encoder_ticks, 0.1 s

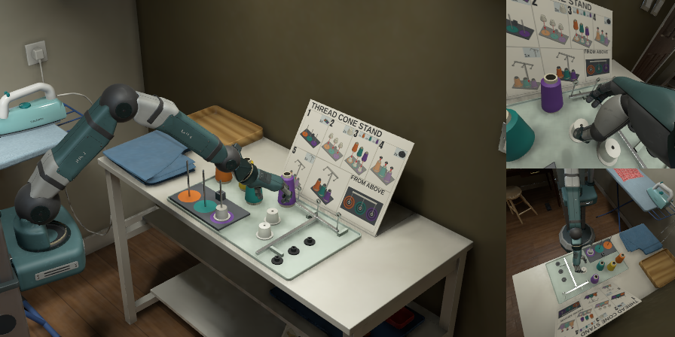R joints 8 39 96 1 39, 727 -59 95, 27 35 -90, 79 -62 -1, 55, tips 15 12 125, 24 82 125, 6 82 125. Torso joints 554. Base. Camera -206 -1654 1274, 41 76 -50, 87 -49 -1
2137,2487,3142,2065,2493,55,15,12,125,24,82,125,6,82,125,554,0,0,2048

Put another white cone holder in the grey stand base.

2138,2507,3146,2037,2493,55,15,11,124,24,83,125,6,82,125,554,0,0,2048
